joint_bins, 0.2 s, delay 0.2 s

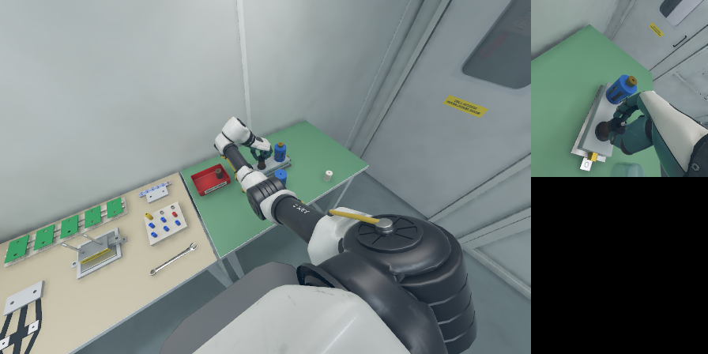R joints 47 3 46 -35 -97 94, 573 -370 116, 0 0 -100, -16 -99 0, 24, tips 17 29 124, 24 68 125, 5 69 125, -10 40 62, -21 39 56. Torso joints 453. Base. Head -34 50. Camera 58 -47 701, 53 -36 -77, -56 -83 0

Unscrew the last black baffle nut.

103 140 174 167 156 45 27 127 121 131 128 132 130 128 132 130 128 128 127 128 128 127 128 128 128 128 128 128
